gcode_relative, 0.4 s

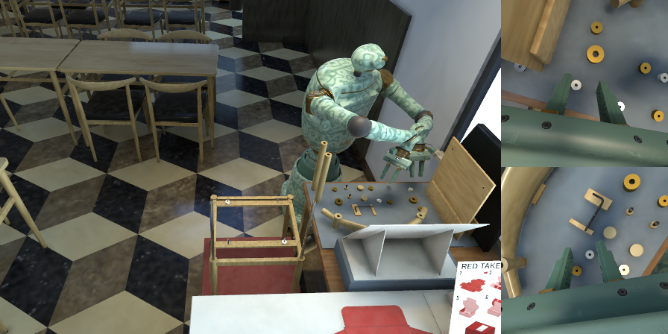R 522 -140 909, 11 -50 -86, -98 -21 -1, 33. L 554 65 866, 45 -21 -87, -42 -91 0, 36. Base. Camera 1131 -1394 1976, -61 46 -65, 57 82 5

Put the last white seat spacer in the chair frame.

T1 G91 G1 X1.8 Y0.9 Z-79.8 A0.6 B0.2 C-11.6 S33.4
T2 G91 G1 X3.4 Y3.7 Z-40.0 A0.2 B-0.2 C-1.4 S36.1
